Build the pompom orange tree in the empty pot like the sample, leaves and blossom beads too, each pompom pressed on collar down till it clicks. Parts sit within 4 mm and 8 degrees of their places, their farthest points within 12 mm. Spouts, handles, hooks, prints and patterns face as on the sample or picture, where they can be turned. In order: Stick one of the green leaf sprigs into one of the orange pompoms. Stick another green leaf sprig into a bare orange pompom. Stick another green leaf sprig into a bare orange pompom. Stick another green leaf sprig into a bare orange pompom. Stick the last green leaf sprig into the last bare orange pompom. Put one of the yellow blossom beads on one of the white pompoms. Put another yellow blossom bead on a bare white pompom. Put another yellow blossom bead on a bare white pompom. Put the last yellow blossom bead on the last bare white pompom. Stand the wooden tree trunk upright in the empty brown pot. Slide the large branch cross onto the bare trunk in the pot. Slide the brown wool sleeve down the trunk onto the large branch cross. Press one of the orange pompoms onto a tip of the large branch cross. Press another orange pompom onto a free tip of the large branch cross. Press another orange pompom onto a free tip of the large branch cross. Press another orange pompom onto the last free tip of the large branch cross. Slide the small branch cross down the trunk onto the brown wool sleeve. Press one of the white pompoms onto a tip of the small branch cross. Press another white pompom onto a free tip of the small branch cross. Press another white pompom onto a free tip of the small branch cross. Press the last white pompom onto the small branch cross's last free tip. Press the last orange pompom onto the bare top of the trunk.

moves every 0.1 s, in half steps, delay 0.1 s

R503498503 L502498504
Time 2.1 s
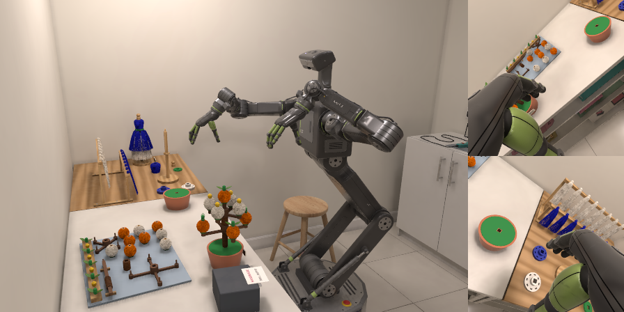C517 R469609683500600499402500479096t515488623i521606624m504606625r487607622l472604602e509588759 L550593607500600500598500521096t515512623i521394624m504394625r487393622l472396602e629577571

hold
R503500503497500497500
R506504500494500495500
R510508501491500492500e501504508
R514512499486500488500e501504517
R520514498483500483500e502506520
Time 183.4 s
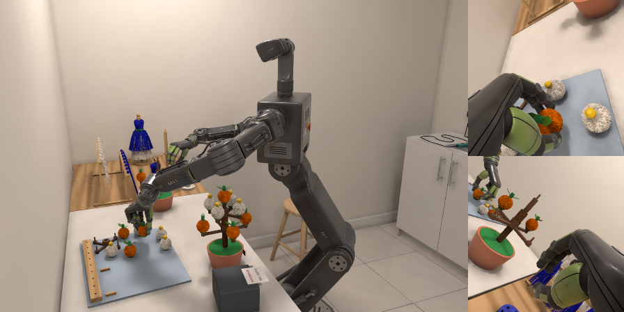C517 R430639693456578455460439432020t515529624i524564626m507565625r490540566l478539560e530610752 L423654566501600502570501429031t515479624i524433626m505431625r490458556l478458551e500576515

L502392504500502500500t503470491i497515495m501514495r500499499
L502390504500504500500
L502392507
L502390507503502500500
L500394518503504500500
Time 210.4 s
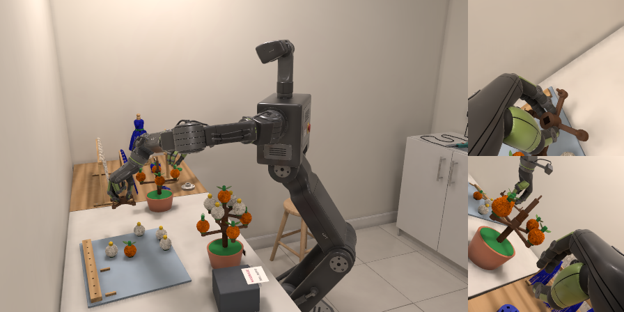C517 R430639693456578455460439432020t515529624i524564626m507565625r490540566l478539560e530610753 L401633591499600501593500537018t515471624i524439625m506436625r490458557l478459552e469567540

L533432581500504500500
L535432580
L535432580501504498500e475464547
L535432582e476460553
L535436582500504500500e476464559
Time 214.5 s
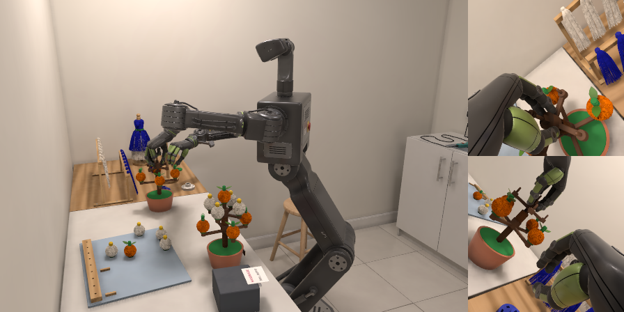C517 R430639693456578455460439432020t515529624i524564626m507565625r490540566l478539560e530610752 L421624645497600500595502531018t515471624i524439625m506436625r490458556l478458551e454561578

hold
hold
L503502497
hold
Lt501490497i499506498m501506498r500499500
L501498498t500496499i500502499m500502499
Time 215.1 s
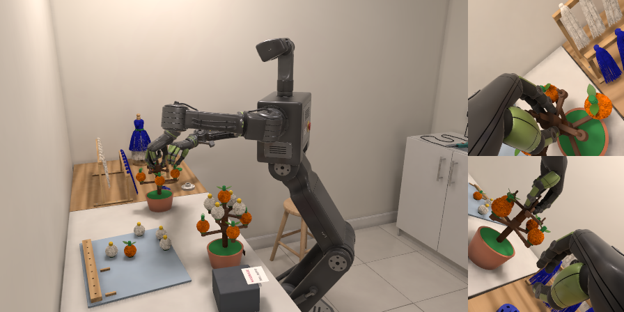C517 R430639693456578455460439432020t515529624i524564626m507565625r490540566l478539560e530610752 L421625645497600500595503531018t515471624i524439625m506436625r490458556l478458551e454562579

Lt500501500i500499500m500499500r500501500
L502496501t500503500i500496500m499497500r500501500
L501492498t500505500i500495500m500495500
L498474490499502502500t500516500i500480500m500482500r500501504l500502503
L493458478499504502500t500521500i500476500m500477500l501503505
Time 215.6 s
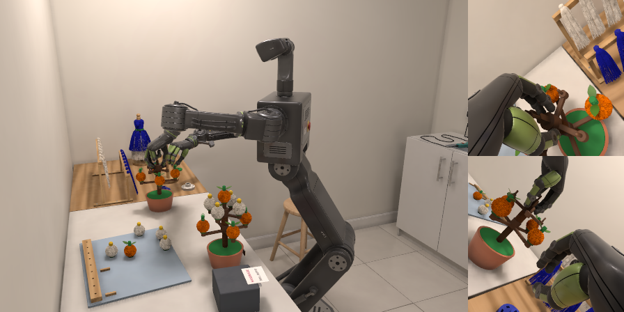C517 R430639693456578455460439432020t515529624i524564626m507565625r490540566l478539560e530610752 L421625645497600500595503530027t515476624i524435625m506432625r490458556l478458551e454562579

L476466445500508500500i500480500m500482500r500501507l500501503
L459486412500512500500l501502503
L456502397501516498500r500500504l501502503e528504400
L461508395501516498500r500500502l501501503e535506401
L472520397500516500500m501500500r500500502e539516405
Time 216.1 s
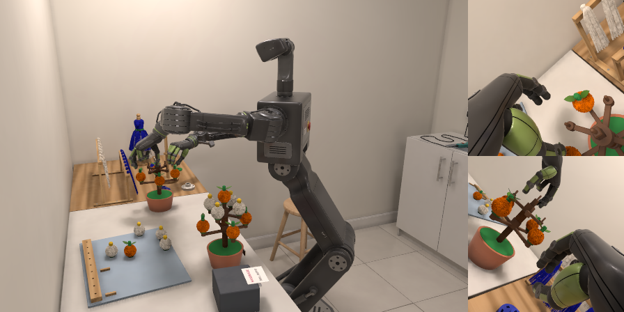C517 R430639693456578455460439432020t515529624i524564626m507565625r490540566l478539560e530610752 L413620627498600500598502520069t515495624i524412625m506411625r490460564l479462557e458560561

L485534400500516500500l500500501e541524414
L498548407500516500500r500500501l500500501
L509556410500516500500l500500501
L514560412500516500500
L517564412501516498500l500499501
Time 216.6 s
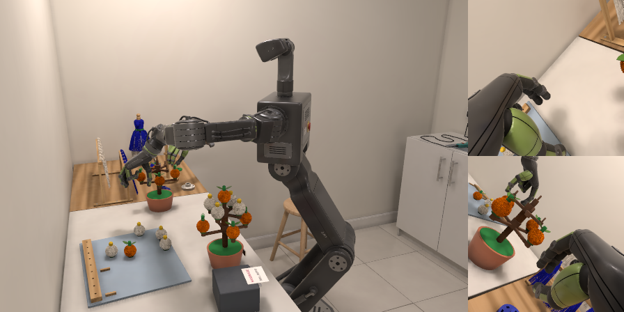C517 R430639693456578455460439432020t515529624i524564626m507565625r490540566l478539560e530610752 L411632602499600501600501505069t515496624i524412625m507411625r490460566l479462559e470566538

L520564415501516498500
L520562418500514500500
L517552431500512500500
L513538448500508500500
L506520474500504500500
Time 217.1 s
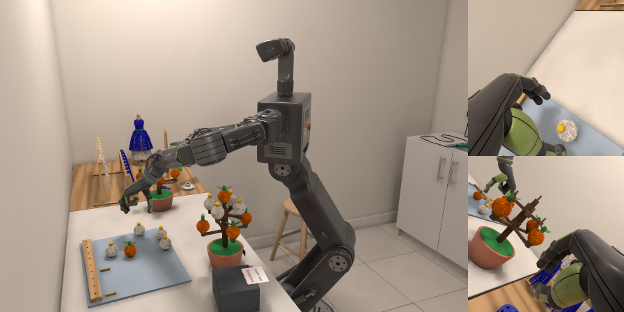C517 R430639693456578455460439432020t515529624i524564626m507565625r490540566l478539560e530610752 L415649580500600502600500491069t515496624i524412625m507411625r490460566l478461560e487574522

L504506493
hold
L502496501
L502500501t500494500i500505500m500505500
L499520504
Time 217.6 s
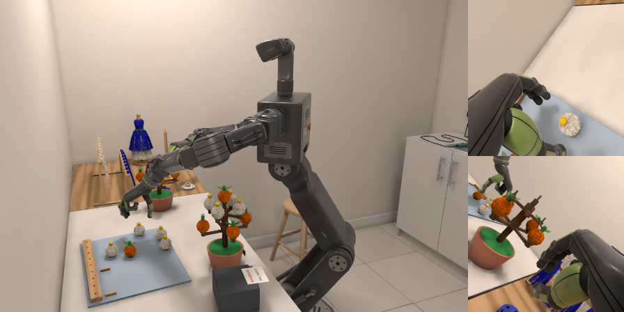C517 R430639693456578455460439432020t515529624i524564626m507565625r490540566l478539560e530610752 L415651579500600502600500491067t515495624i524412625m507412625r490460566l478461560e487574522

L499542507i500505500m500505500e476502516
L499550510t500495500i500505500m500505500e472504521
L499544510t500495500i500505500m500505500e479514519
L502540507i500505500m500505500e483514514
L503532505t500496500i500505500m500505500e485514514
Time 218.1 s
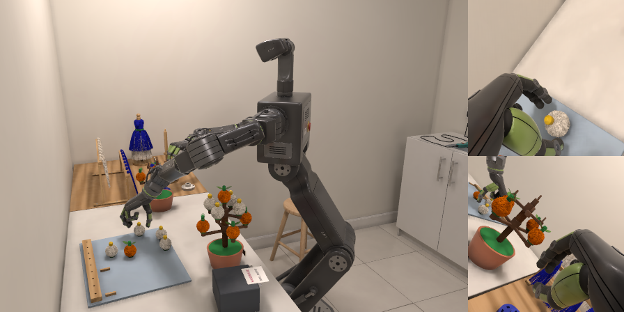C517 R430639693456578455460439432020t515529624i524564626m507565625r490540566l478539560e530610752 L415661580500600502600500491052t515487624i524420625m507420625r490460566l478461560e483576525

L503518503t500496500i500505500m500505500e491508508
Lt500496500i500505500m500505500e496504505
Lt500496500i500505500m500505500
Lt500496500i500505500m500505500
Lt500496500i500505500m500505500
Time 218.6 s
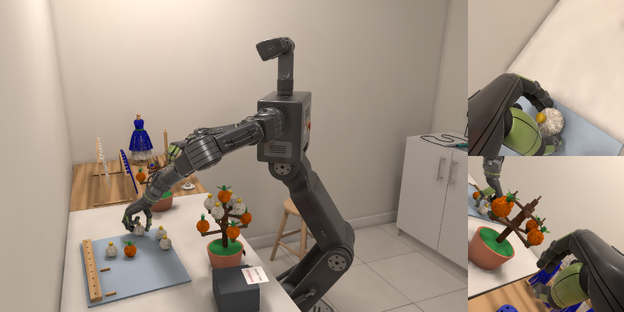C517 R430639693456578455460439432020t515529624i524564626m507565625r490540566l478539560e530609752 L415665581500600502600500491038t515481624i524428625m507427625r490460566l478461560e481577527

Lt500499500i500505500m500502500
Lt500501500i500503500m500500499
Lt501489498i499505499m500505498r500500499l501500499
L500496500t502477495i498509498m499510497r500500497l501500497
Lt502477495i498509497
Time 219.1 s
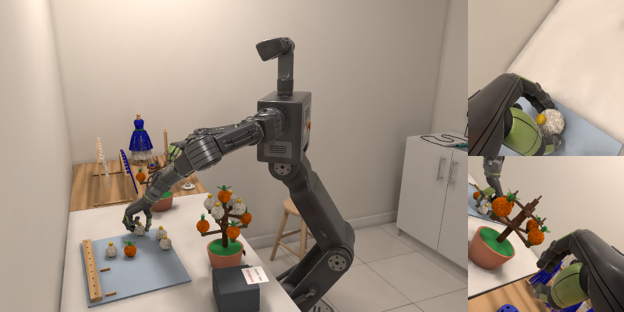C517 R430639693456578455460439432020t515529624i524564626m507565625r490540566l478539560e530609752 L415665581500600502600500491034t515480624i524432626m507430625r490460565l479461559e481578527

L502494501t501480495r500500497
L502480501t501480495i499511497m500511497r500500497l501500498
L503460503498502499500t501479495l501500498
L504444517498508499500m500512496r500500497l500500498
L503434534500516500500t501478494i498511497l500500498
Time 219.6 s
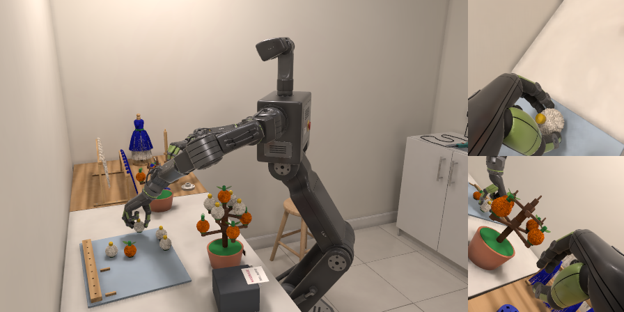C517 R430639693456578455460439432020t515529624i524564626m507565625r490540566l478539560e530609752 L414660581501600502599500490032t515479624i524432625m506431625r490460561l479461555e482576526

L503428555500522500500t501477494i498511497r500499497l500500498
L503424571500526500500l500499498
Re497500500 L503422579500528500500t501476494i499512497m500512496r500499498l500499498e473470522
L505422580500528500500r500499498e471466528
L505420580499528502500t502475493m500513495l500499499
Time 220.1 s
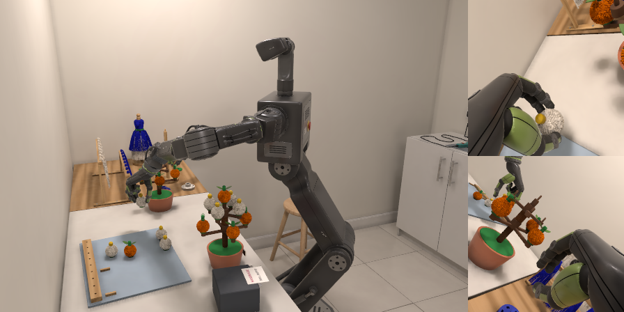C517 R430639693456578455460439432020t515529624i524564626m507565625r490540566l478539560e530609752 L415641598501600502595500468032t515479624i524432625m506431625r490459557l479460552e480570528

L505422580498528499500r499499499l500499499
L505420580498526499500t502474493i498512497r499499499
L505424580500526500500
L504434585500528500500t502473492i498513496m500514495r500499499
L506446589500528500500t502472492e463466558
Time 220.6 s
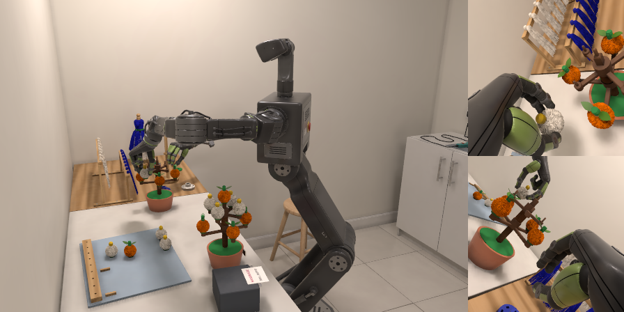C517 R430639693456578455460439432020t515529624i524564626m507565625r490540566l478539560e530610753 L416620619501600500584499445031t515478624i524433626m506431625r490458556l478458551e471562537

L505468580500522500500r500499500
L505486565502516501500t502471491i497513496m499515494
L506498536502510501500
L504498511
hold
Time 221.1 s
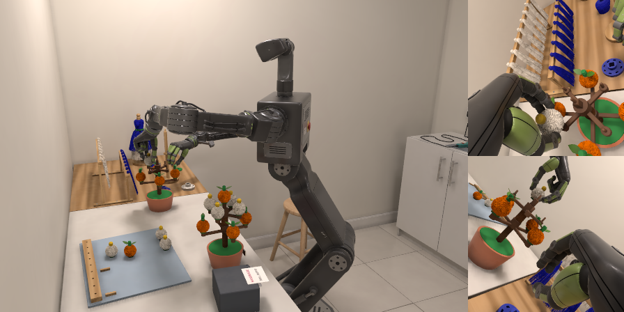C517 R430639693456578455460439432020t515529624i524564626m507565625r490540566l478539560e530610753 L416615635500600499574499432031t514478624i524433625m506431625r490457556l478458551e464557549

hold
L500504497
L500510497499500502500
L501512498
L503512500
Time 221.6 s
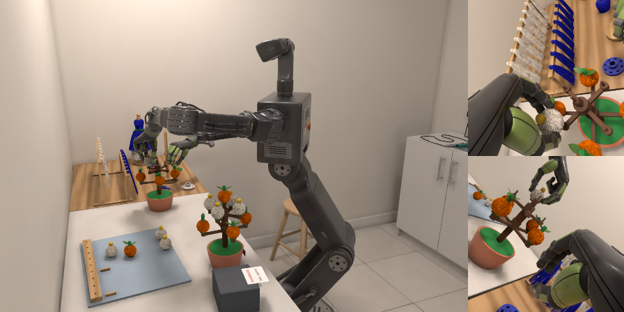C517 R430639693456578455460439432020t515529624i524564626m507565625r490540566l478539560e530610753 L416617635500600499574500432031t514478624i524433625m506431625r490457556l478458551e464558549

L503514500
L503518500
L503518500
L503518500
L504520498
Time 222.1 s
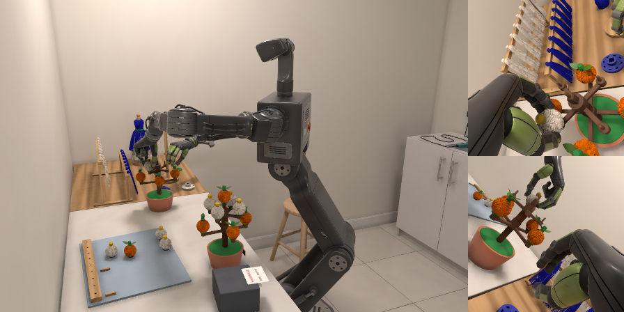C517 R430639693456578455460439432020t515529624i524564626m507565625r490540566l478539560e530609753 L416621635499600499574500432031t514478624i524433625m506431625r490457556l478458551e463560549

L504522498498500499500
L506520500
L504514501
L504504501t506471491i499512497m500514495
L506494500
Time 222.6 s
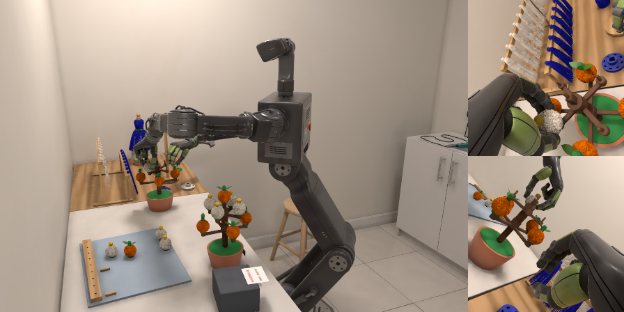C517 R430639693456578455460439432020t515529624i524564626m507565625r490540566l478539560e530610752 L416622635499600499574500432031t513479624i524434625m506432625r490457556l478458551e463561549

L506494500
L503494500
hold
hold
L503498500
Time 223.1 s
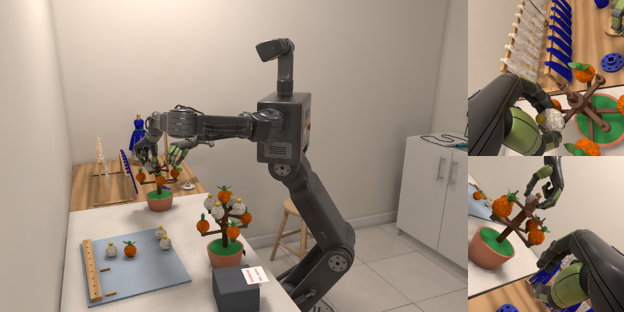C517 R430639693456578455460439432020t515529624i524564626m507565625r490540566l478539560e530610753 L416621635500600499573499432031t516478624i524433625m506431625r490457556l478458551e463560549

Lt501472492
Lt500485497i499507498m500507498
L501496498t501500500i500501500m500501500
Lt500502500i500498500m500498500
Lt500503500i500495500m500496500
L503484497500498500500t500508500i500487500m500489500r500501502l500501501
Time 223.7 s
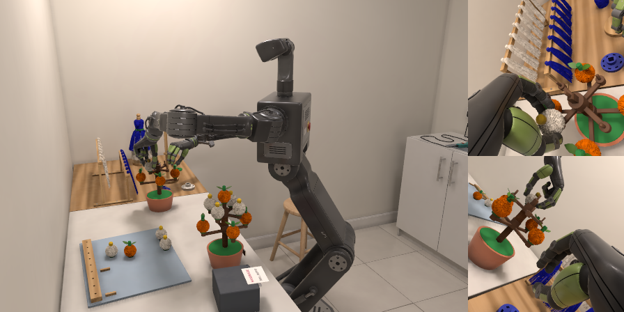C517 R430639693456578455460439432020t515529624i524564626m507565625r490540566l478539560e530609753 L416621634500600499573499432035t516481624i525432626m506430625r490457556l478458551e463560549

L502464491500496500500t499517500i499479500m500481500r500503503l501503503e505482497
L499460473500488500500t499513500i499484500m500485500r500501505l501502505e512482486
L496476446500476500500t499507500r500501503e520490470
L491492427500466500500r500500502l500500502e525500461
L491498418500462500500r500500502l500500502e528504458
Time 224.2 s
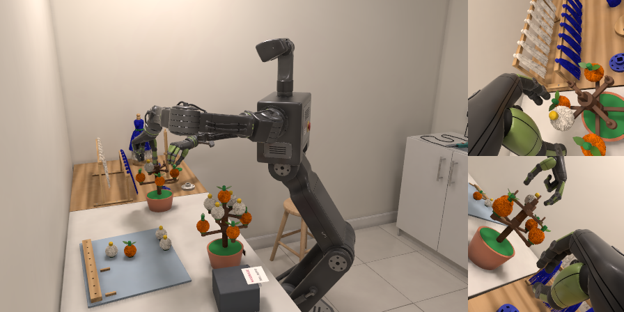C517 R430639693456578455460439432020t515529624i524564626m507565625r490540566l478539560e530610753 L415615629500600499580499440069t515496625i524411626m507412625r490459561l479461555e466557545

L495504422500462500500r500500502
L501510428500464500500r500500502
L510518433500464500500r500500502l501500502
L518526436500464500500r500500502
L525534440500462500500r500500502
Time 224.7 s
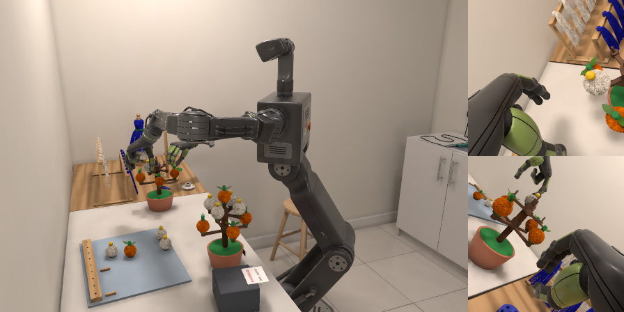C517 R430639693456578455460439432020t515529624i524564626m507565625r490540566l478539560e530609752 L414617608501600500596500471069t515495625i524411626m507411625r490459563l478461558e474560534

L532540444500462500500l500500501
L537542447500464500500r500501501
L539546449500464500500r500501501
L539548449500464500500
L537548450500464500500e516512487
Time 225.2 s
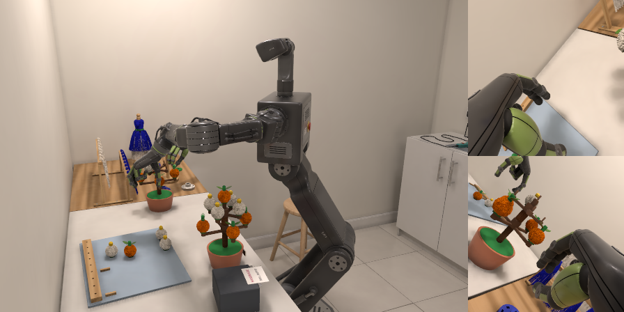C517 R430639693456578455460439432020t515529624i524564626m507565625r490540566l478539560e530609752 L423630592500600501600500509069t515495625i524411626m507411625r490460566l478461559e483567525

L539546449500462500500
L539546449500462500500
L540548450500464500500
L537546450500464500500
L535542453500466500500
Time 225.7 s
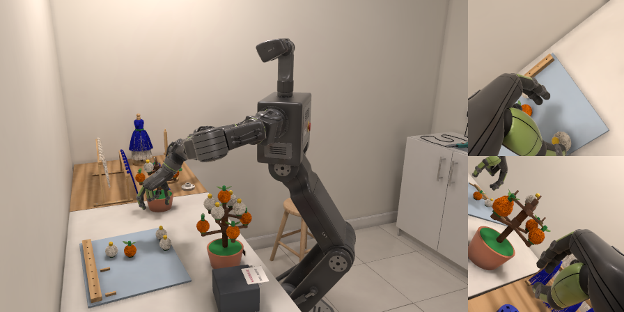C517 R430639693456578455460439432020t515529624i524564626m507565625r490540566l478539560e530610753 L432642579500600502592499539069t515495625i524411626m507411625r490460566l478461559e487571522

L530534462500472500500
L519522477500482500500
L511508491
hold
hold
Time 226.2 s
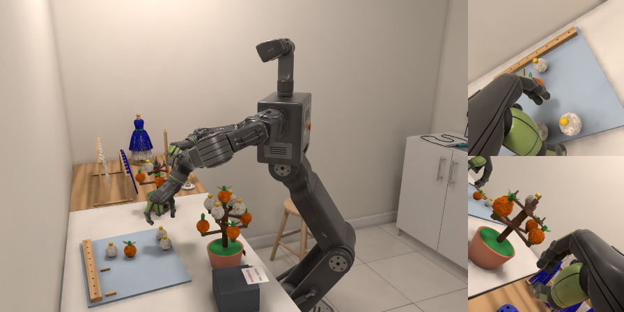C517 R430639693456578455460439432020t515529624i524564626m507565625r490540566l478539560e530610752 L438650571500600502582499558069t515495625i524411626m507411625r490460566l479461559e489573520

hold
hold
hold
L502496504
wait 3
L499522502t500496500i500504500m500505500
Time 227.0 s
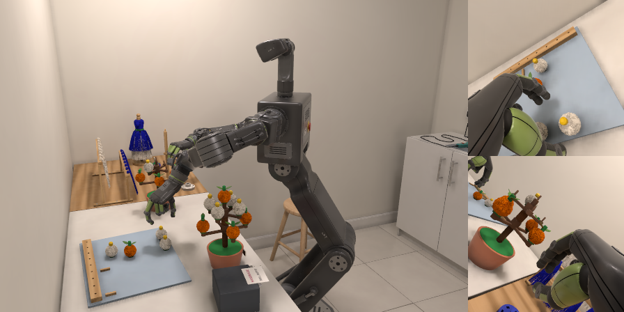C517 R430639693456578455460439432020t515529624i524564626m507565625r490540566l478539560e530610752 L438650571500600502582499557069t515495625i524411626m507411625r490460566l479461559e489573520

L496546505
L496554505t500496500i500504500m500505500
L496550505t500496500i500504500m500505500
L496542505i500504500m500505500
L499532504500502503500t500496500i500504500m500505500
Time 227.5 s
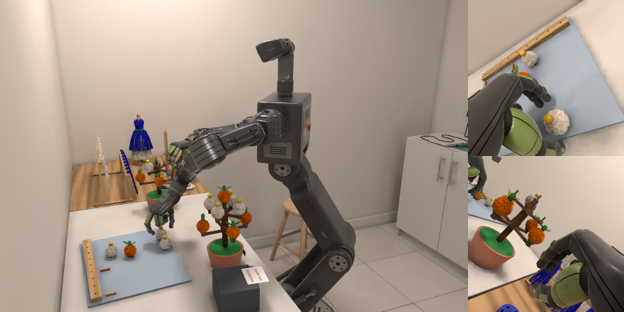C517 R430639693456578455460439432020t515529624i524564626m507565625r490540566l478539560e530610752 L437662572500600502582499557058t515490625i524416626m507418625r490460566l479461559e484576524

L500516503t500496500i500505500m500505500
L502504501500500500500t500496500i500505500m500505500
Lt500496500i500505500m500505500
Lt500496500i500506500m500505500
Lt500496500i500506500m500505500
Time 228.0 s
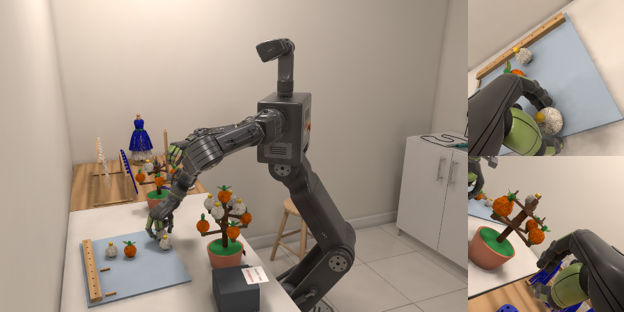C517 R430639693456578455460439432020t515529624i524564626m507565625r490540566l478539560e530610753 L436666573500600502582499557045t515485625i524424626m506426625r490460566l479461559e482577526

Lt500495500i500506500m500505500
Lt500495500i500506500m500505500
Lt500500499i500506500m500501500
L503496500i500506500
Lt501488498i499505499m500506498r500500499l500500499
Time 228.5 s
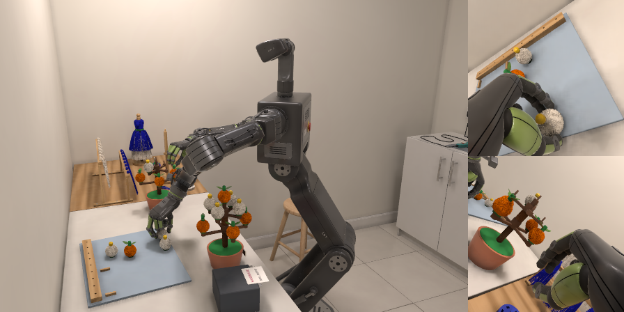C517 R430639693456578455460439432020t515529624i524564626m507565625r490540566l478539560e530610753 L436666573499600502582499557037t515483624i524432626m506430626r490460566l479461559e482577526

Lt502476495i499508497m499510496r500500497l501500497
Lt502479496i499506497m499508497
Lt501480496i499508497m500509497r500500497l501499497
Lt501481496i499510498m500509497r500500497l501499497
L502494501t501481496i499510498m500510497
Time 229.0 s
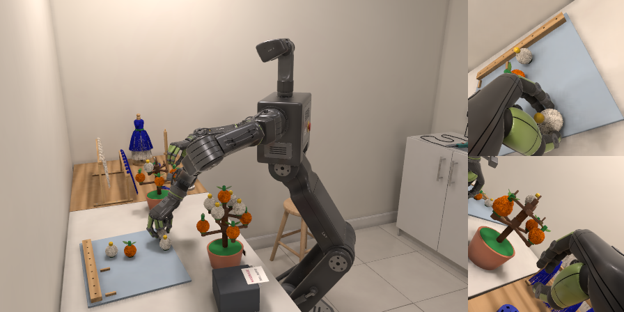C517 R430639693456578455460439432020t515529624i524564626m507565625r490540566l478539560e530610752 L436665572499600502582499557030t515477624i524433625m506432625r490460562l479461556e482577526

L502480501r500500497l500500498
L502462501r500499497l500500498
L498446514500502500500
L492434530500504500500
L486426551500506500500r500499498l500499499
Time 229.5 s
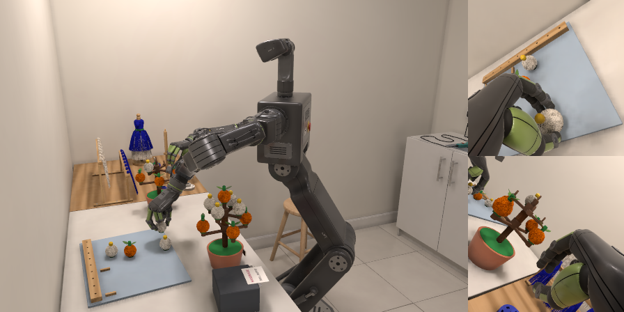C517 R430639693456578455460439432020t515529624i524564626m507565625r490540566l478539560e530610752 L436657574499600502583499556030t515478624i524433625m506433625r490459558l479460553e484576524

L480422567500506500500
L478422576500506500500
L478422576501508498500t502479495r499499499l500499499e455466543
L479420574501508498500
L479420571500506500500
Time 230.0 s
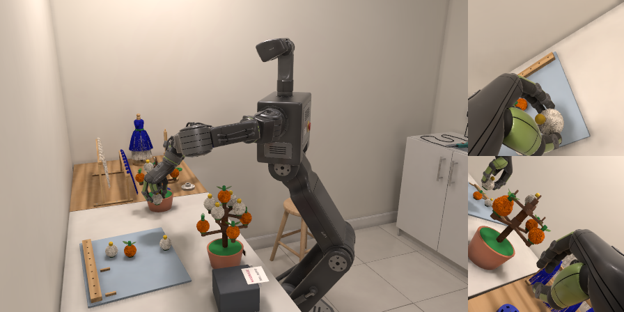C517 R430639693456578455460439432020t515529624i524564626m507565625r490540566l478539560e530609752 L430636592500600503586499551032t515480625i524433626m506432625r490458556l478459551e475569532

L480422572500506500500
L479420574500508500500
L479420574500508500500e468458559
L477420573500506500500e472456560
L479420571503506500500e476460561
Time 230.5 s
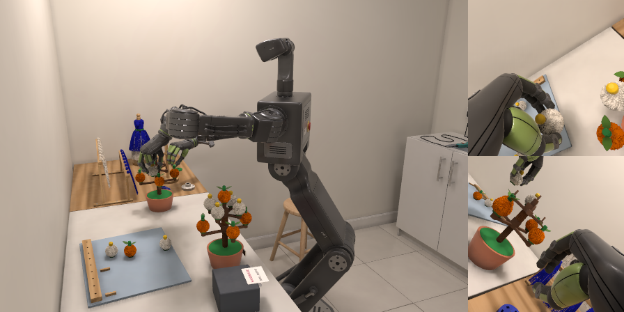C517 R430639693456578455460439432020t515529624i524564626m507565625r490540566l478539560e530609752 L423616611500600502589499545033t515480625i524433626m506432625r490458556l478458551e465560546

L480422572503508500500
L478426576500508500500
L475438579500508500500
L475474584500508500500
L475516584502510501500t502477494i498511497r500499499
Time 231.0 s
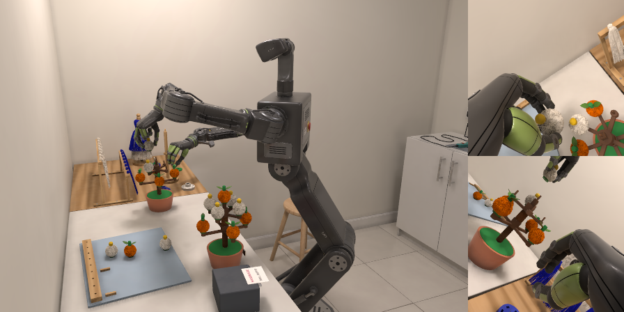C517 R430639693456578455460439432020t515529624i524564626m507565625r490540566l478539560e530610753 L416597632501600502592498539033t515480625i524433626m506432625r490458556l478458551e459550564

L476556574502508501500t502474493i498512496m500512495e481522568
L481574560502508501500t503471492i498514496m499514495
L485572545502506501500t503470491i498514495m499514494
L491556532500504500500
L497530516t502473492i498513496m500512495
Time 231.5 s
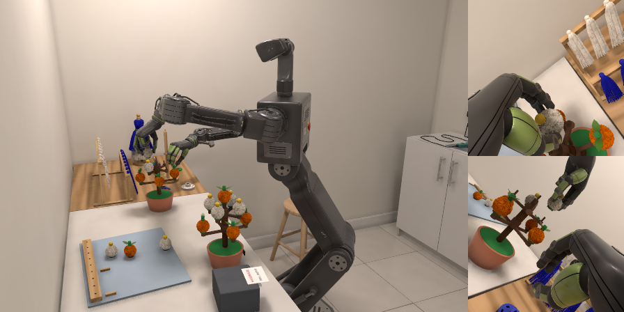C517 R430639693456578455460439432020t515529624i524564626m507565625r490540566l478539560e530610753 L410614650502600502595498532032t515480625i524433625m506432625r490457556l478458551e454557584

Lt502476494i498511497m500511496
Lt502479495i499510498m500510497
hold
Li499511497m500510496
hold
